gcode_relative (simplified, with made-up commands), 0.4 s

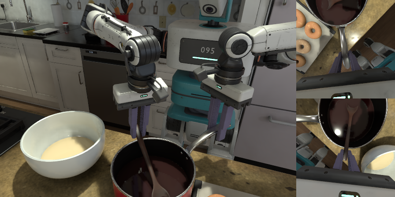R 476 -138 106, -12 -11 -99, 67 -74 0, 17. L 403 75 111, 0 0 -100, -64 -77 0, 26. Camera 930 56 496, -82 -30 -49, -34 94 1

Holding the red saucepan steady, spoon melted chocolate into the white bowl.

T1 G91 G1 X3.5 Y2.8 Z1.3 A0.0 B0.0 C0.0 S0.0
T2 G91 G1 X0.0 Y0.0 Z0.0 A0.0 B0.0 C0.0 S0.3
